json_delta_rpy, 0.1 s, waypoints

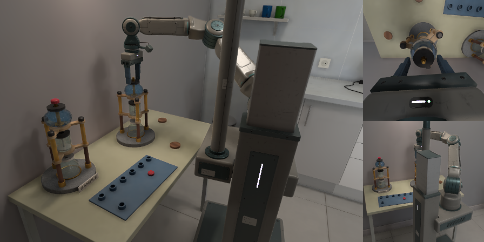R 117 586 305, 0 1 -100, -100 6 0, 71. Base. Camera -848 70 622, 86 25 -44, 30 -95 4

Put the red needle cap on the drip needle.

{"arm": {"position": {"x": -16.8, "y": -28.3, "z": 27.5}, "rotation": {"roll": -0.1, "pitch": -0.3, "yaw": -0.1}, "grip": 0.38}, "base": {"forward": 0.0, "left": 0.0, "turn_left": -0.1}}
